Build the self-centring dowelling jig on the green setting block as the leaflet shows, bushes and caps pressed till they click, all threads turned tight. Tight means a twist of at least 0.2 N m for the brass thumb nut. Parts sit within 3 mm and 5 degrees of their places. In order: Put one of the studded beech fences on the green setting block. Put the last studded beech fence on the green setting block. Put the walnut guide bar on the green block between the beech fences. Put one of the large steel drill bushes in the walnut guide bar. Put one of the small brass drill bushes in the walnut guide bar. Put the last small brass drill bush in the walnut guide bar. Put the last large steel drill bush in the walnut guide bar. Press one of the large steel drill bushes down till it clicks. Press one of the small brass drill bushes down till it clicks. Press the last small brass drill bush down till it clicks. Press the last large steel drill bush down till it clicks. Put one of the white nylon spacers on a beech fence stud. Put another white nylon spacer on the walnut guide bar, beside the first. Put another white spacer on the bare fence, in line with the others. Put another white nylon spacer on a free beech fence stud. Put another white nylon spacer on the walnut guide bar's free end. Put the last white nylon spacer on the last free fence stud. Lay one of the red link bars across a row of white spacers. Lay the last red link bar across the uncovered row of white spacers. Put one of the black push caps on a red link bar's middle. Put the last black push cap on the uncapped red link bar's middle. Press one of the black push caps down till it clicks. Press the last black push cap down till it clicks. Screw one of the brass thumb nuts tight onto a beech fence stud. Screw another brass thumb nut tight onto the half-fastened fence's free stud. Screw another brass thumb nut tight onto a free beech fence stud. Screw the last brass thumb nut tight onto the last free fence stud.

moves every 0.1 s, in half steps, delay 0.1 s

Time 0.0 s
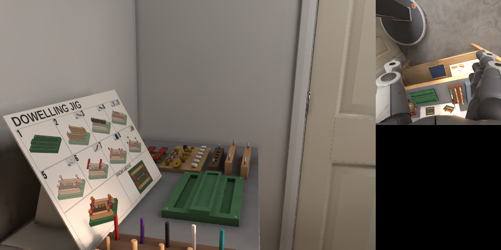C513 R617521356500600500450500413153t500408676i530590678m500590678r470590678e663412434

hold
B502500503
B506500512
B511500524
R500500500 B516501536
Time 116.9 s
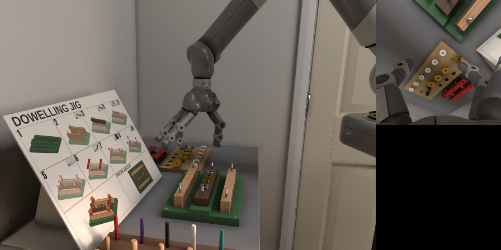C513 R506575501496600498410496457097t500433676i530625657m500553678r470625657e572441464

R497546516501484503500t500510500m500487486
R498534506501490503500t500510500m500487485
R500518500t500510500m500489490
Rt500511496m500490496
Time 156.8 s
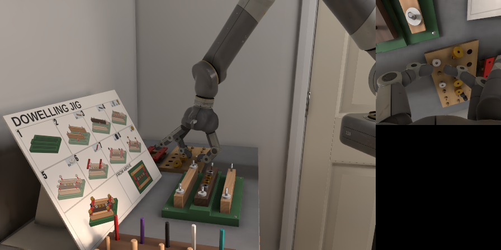C513 R503587496486599507412485544020t500477658i530622659m500520661r470625657e566445454

R500520500
R500514500
R500508500
hold
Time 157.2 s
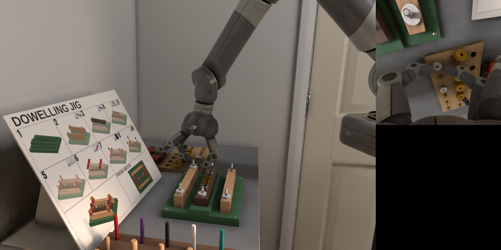C513 R503592497486599507411485544020t500477658i530622659m500520661r470625657e564447455

R500500500
hold
Rt500504500i500502498m500495499
Rt500505500m500494499
Rt500505500
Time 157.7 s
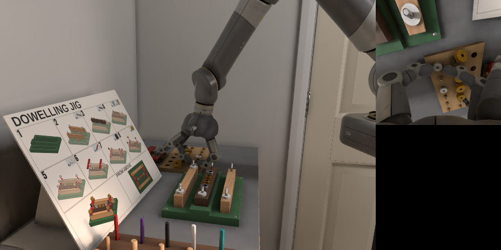C513 R503592496486599507412485544017t500479658i530622659m500518660r470625657e564447455

Rt500504500m500495500
Rt500499499m500499499
R500500500t500499499i500501499m500498498r500496504
Rt500501499i500499501m500496498r500493506
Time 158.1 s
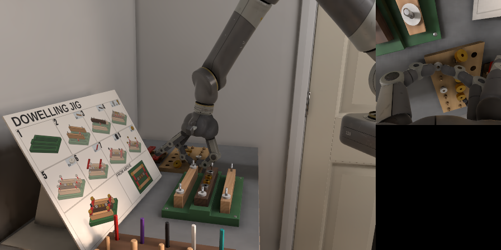C513 R503592496486599507412485544012t500481658i530621660m500516660r470625657e564447455

R500492500i500498501m500497499
R500482500i500499501r500497503
R501468498500504500500i500499501r500497502
R502454494501506498500i500496503r500497502
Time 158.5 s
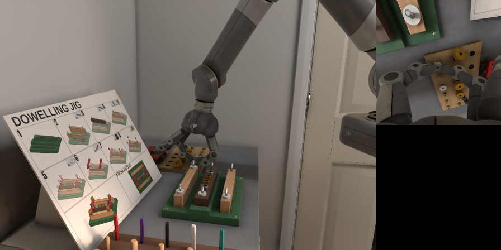C513 R504589497486599507412485545011t500480658i530619662m500515660r470618662e565446455

R507446486499510497500i500499501
R510444478499512497500r500497502
R516452467498512495500i500499500
R520464456498514495500i500499500
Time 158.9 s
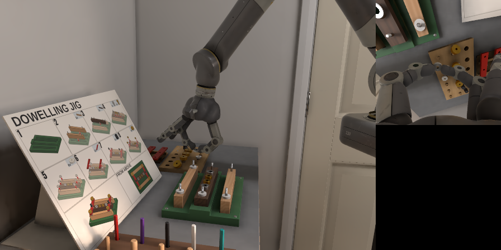C513 R505577493488599507415486551011t500480658i530618663m500515660r470615665e572441449

R524480443498516495500e526486456
R530490434498516495500i500497502
R531496430498516495500
R530500434497514497500
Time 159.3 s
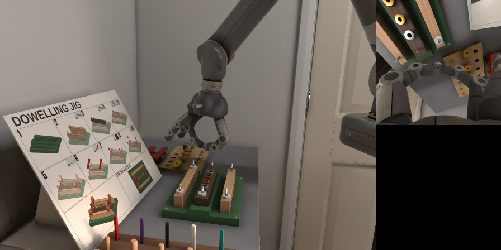C513 R511573480492599506422490562011t500480658i530615664m500515660r470614666e578437441

R522500450499508497500
R515500469499504497500
R507502486
hold
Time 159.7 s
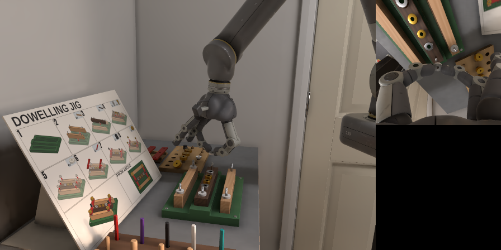C513 R516573470494600506426492566011t500480658i530613666m500515660r470614666e583435435

hold
hold
R500506500
R500514500
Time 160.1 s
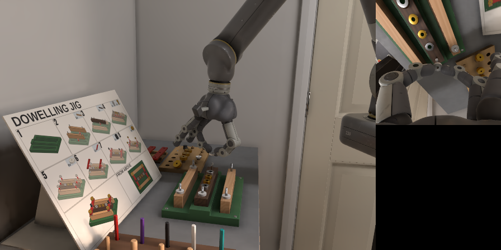C513 R516573470494600505426492566011t500480658i530613666m500515660r470614666e583435435

R500524500
R500528500
R499524502
R500520500
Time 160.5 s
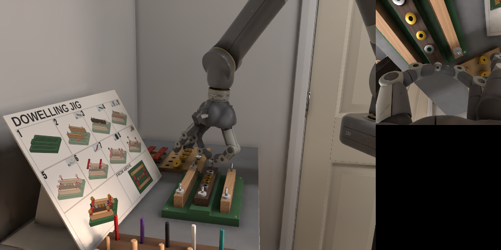C513 R516579470494600505425492566011t500480658i530613666m500515660r470614666e580437435

R500520500
R500518500
R500516500
R500514500
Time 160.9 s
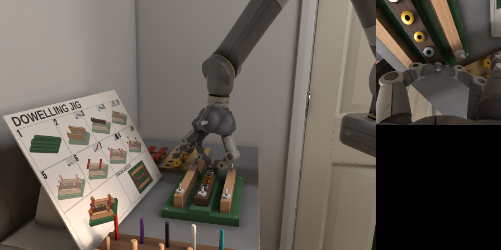C513 R516583470494600505425492566011t500480658i530613666m500515660r470614666e577439435

hold
R500502500
hold
hold
Rt500501500m500499500
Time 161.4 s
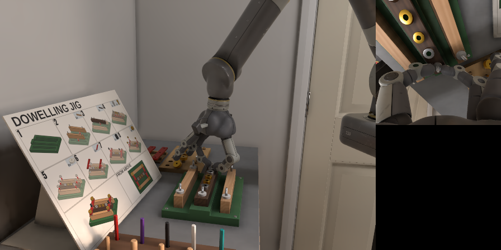C513 R516584470494600505426492566011t500480658i530613666m500515660r470614666e575440436

Rt500499500m500499500
Rt500498500m500502500
Rt500497500m500503500
Rt500497500i500503498m500506500r500503498
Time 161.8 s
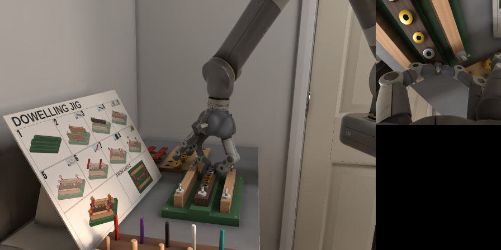C513 R516584470494600505425492566012t500480658i530613666m500515660r470614666e575440436

Ri500507495r500507495
Ri500509493m500503500r500508493
Ri500508494r500507494
R500494500r500505496
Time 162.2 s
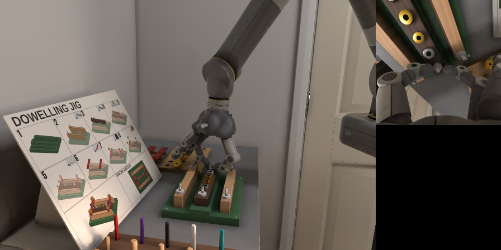C513 R516584470494600505425492566020t500477658i530619662m500520660r470619662e575440436

R500482500i500503497
R500470506500502500500r500501499
R498458516500504500500
R494458534502506501500r500501499
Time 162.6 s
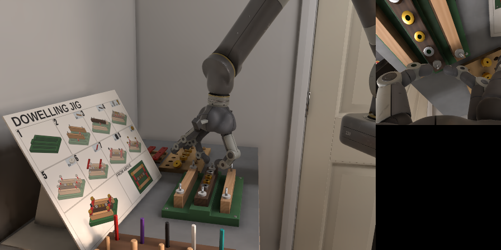C513 R516580471494600505426492567020t500477658i530624657m500520660r470623658e579437436

R490466558502508501500r500503497
R485480579501510503500
R483490596503514503500r500504496
R483498602503516503500
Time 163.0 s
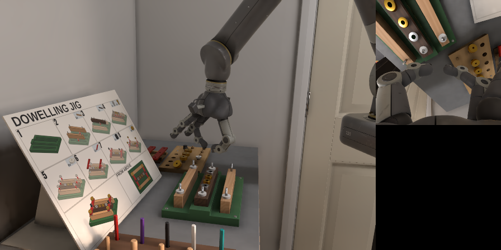C513 R513573482493600507430490571021t500477658i530624657m500520660r470622660e579437440

R481502601505516504500
R484508594505514504500
R486518580503514503500e460528524
R489532562504510501500e458532521
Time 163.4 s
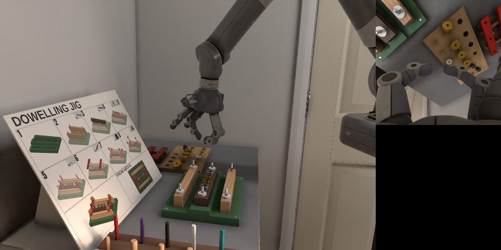C513 R510574505492599510439487578021t500477658i530624657m500520660r470622660e572441448

R490546545504508501500e462532523
R496548528503506503500e471528517
R499538515503504503500
R499524502
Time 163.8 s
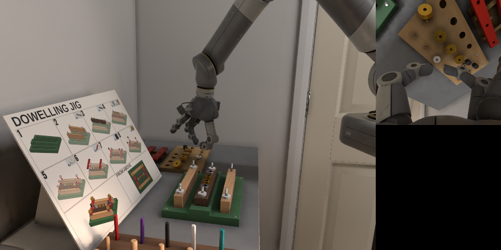C513 R508584516492599513445485582021t500477658i530624657m500520660r470622660e562449453

hold
hold
hold
hold
